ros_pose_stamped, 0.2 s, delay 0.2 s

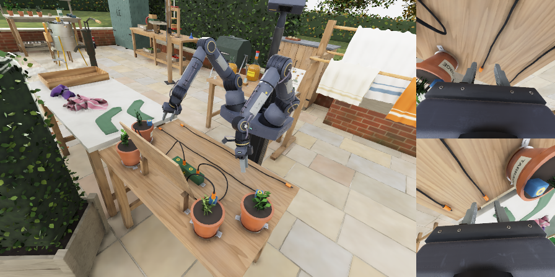R 527 -357 130, 10 -41 -91, 89 -37 26, 40. L 527 245 112, 7 35 -93, -95 -27 -17, 40. Base. Camera 1210 541 759, -64 -51 -57, -66 74 8
right_pose: {position: {x: 0.5275, y: -0.3567, z: 0.1301}, orientation: {x: 0.825, y: 0.522, z: -0.069, w: 0.204}}
right_gripper: {position: 0.0396}
left_pose: {position: {x: 0.5267, y: 0.2449, z: 0.1118}, orientation: {x: -0.792, y: 0.583, z: 0.077, w: 0.163}}
left_gripper: {position: 0.0402}
base: {forward: 0.0000, left: 0.0000, turn_left: 0.000}

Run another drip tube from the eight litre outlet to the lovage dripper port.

right_pose: {position: {x: 0.5246, y: -0.3807, z: 0.1001}, orientation: {x: 0.743, y: 0.599, z: -0.176, w: 0.243}}
left_pose: {position: {x: 0.5238, y: 0.2995, z: 0.0930}, orientation: {x: -0.726, y: 0.626, z: 0.182, w: 0.221}}
base: {forward: -0.0001, left: 0.0000, turn_left: 0.000}
